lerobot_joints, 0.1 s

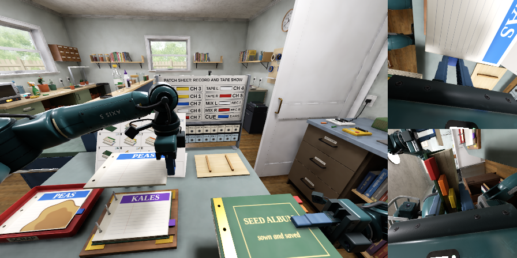R joints 81 96 -110 117 -3 68 -27, 287 -239 147, -1 100 -1, 0 -1 -100, 27. L joints 100 23 -81 96 -79 101 -15, 434 48 199, 0 -2 -100, 100 1 0, 18. Torso joints 372. Base. Camera 121 -4 473, 90 -4 -43, -4 -100 0
{"right_j1.pos": 81.4, "right_j2.pos": 96.0, "right_j3.pos": -109.9, "right_j4.pos": 117.3, "right_j5.pos": -2.9, "right_j6.pos": 68.5, "right_j7.pos": -27.1, "right_grip.pos": 25, "left_j1.pos": 100.1, "left_j2.pos": 22.7, "left_j3.pos": -80.9, "left_j4.pos": 95.8, "left_j5.pos": -78.9, "left_j6.pos": 100.5, "left_j7.pos": -14.5, "left_grip.pos": 17, "t1.pos": 372.4, "forward.pos": 0.0, "left.pos": 0.0, "turn_left.pos": 0.0}

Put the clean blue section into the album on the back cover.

{"right_j1.pos": 81.2, "right_j2.pos": 95.8, "right_j3.pos": -110.3, "right_j4.pos": 117.2, "right_j5.pos": -1.6, "right_j6.pos": 69.0, "right_j7.pos": -28.1, "right_grip.pos": 14, "left_j1.pos": 100.2, "left_j2.pos": 22.7, "left_j3.pos": -81.0, "left_j4.pos": 95.9, "left_j5.pos": -79.0, "left_j6.pos": 100.7, "left_j7.pos": -14.5, "left_grip.pos": 7, "t1.pos": 372.7, "forward.pos": -0.1, "left.pos": 0.5, "turn_left.pos": 0.2}
